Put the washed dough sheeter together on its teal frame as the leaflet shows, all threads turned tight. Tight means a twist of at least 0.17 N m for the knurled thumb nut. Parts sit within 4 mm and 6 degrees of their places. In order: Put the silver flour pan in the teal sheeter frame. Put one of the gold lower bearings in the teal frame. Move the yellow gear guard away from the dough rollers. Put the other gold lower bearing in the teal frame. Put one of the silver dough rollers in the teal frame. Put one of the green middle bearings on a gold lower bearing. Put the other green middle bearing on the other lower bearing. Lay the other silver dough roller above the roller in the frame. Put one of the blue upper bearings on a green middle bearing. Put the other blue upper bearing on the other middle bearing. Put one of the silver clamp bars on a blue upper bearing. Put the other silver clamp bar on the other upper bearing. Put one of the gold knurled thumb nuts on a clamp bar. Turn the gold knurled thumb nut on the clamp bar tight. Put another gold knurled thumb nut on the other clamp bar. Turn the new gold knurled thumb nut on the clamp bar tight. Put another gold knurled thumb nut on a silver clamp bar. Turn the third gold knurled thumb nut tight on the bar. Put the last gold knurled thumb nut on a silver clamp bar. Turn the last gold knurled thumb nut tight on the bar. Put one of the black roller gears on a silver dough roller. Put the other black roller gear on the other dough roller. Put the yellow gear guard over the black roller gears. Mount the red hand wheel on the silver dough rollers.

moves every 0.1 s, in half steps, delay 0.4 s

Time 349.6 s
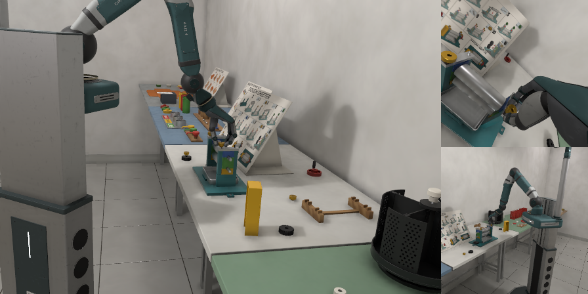C516 R504594600499600503598501519016t515532624i522563625m504562625e451457583

R500502496518526500500
R498502496518526498500
R498502496520526498500
R498502498518524498500
R498502498512514497500
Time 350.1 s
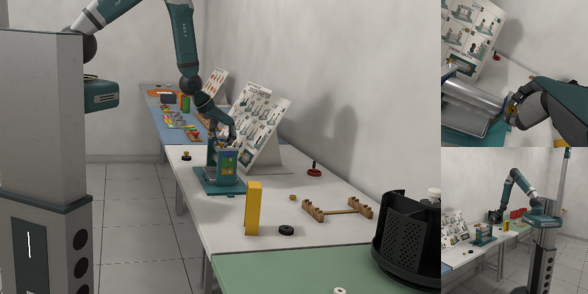C516 R504594600500598520600501496016t515531624i522563625m504562624e452458582

hold
hold
R502500500498496500500t501512497i499492498m501497500
R504500502494494499500t500504499i499497499m500499500
R506500503492490497500t500499500i500501500m500501500
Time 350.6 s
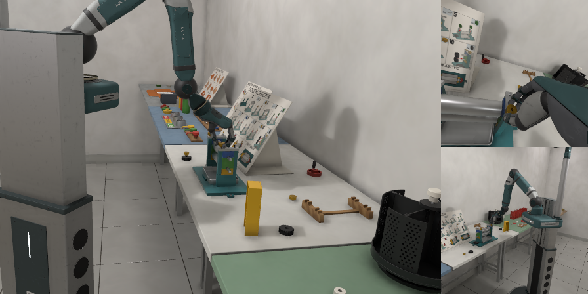C516 R504594600506595532598500480016t516531624i522563625m504562624e453459582

R505500505490488497500t500497500i500503500m500504500
R507498505488484497500t500496500i501506500m500506500
R509496505485480494500t500484500i500516500m500516501
R509496505483478494500t500476499i500520500m500521501
R507498505483478494500i499515500
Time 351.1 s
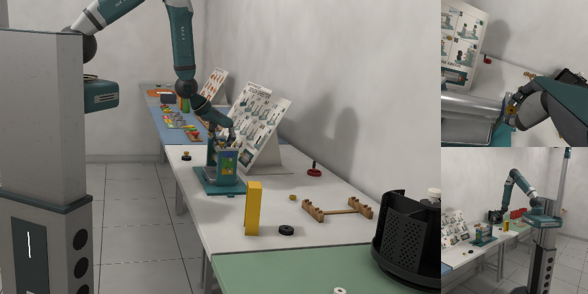C516 R505594600505596527599498487021t516528625i522564625m504563624e453459582

R507498505483478494500t499492499
R509498505483478492500t499501500i500505500
R509498505483478494500
R509498507483478494500
R514498518488484497500
